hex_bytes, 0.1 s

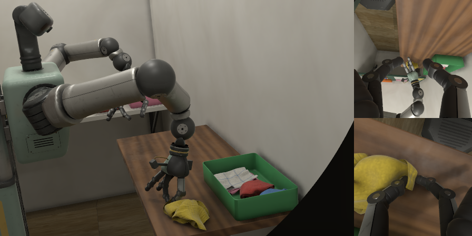R -82 663 1387, -25 95 -19, -60 0 80, 8, tips 0 -14 145, 23 103 129, 0 12 147, -23 103 129. L -209 491 1815, 17 82 -55, 95 0 30, 34, tips 0 27 145, 23 -102 129, 0 -25 147, -23 -102 129. Base. Camera 686, -3 27 96, 100 9 0

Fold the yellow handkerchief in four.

800800800800800800FF48008148008008008008007EF801800800800800800800800800800BA6800800800800800800800800800800800800800800800
